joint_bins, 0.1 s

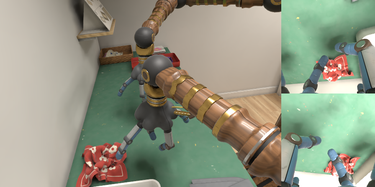R joints 40 93 -103 104 90 -68 -2, 688 -121 159, 6 12 -99, 41 90 14, 29, tips 0 -37 179, 141 0 160, 0 12 179, -140 0 160. L joints 42 71 -84 105 73 -92 -3, 683 127 158, 6 -13 -99, -45 88 -14, 29, tips 0 37 179, 139 0 161, 0 -12 179, -140 0 160. Torso joints 323. Base. Camera 718 600 644, 0 -85 -52, -99 7 -10

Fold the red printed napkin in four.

128 128 128 128 128 128 128 39 128 128 128 128 128 128 128 128 128 128 128 128 128 128 128 128 128 128 128 38 128 128 128 128 128 128 128 128 128 128 128 128 128 128 140 128
